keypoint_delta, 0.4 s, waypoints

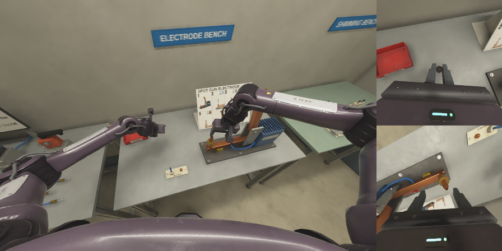R 161 535 382, -9 98 20, -99 -10 4, 70. L -175 601 474, 7 80 60, 100 -2 -9, 15. Base. Head 2 50. Camera 764, 0 77 64, 100 0 0

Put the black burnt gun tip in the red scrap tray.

R466495536513498428528512496 L380532538431504499461503481 B500500500
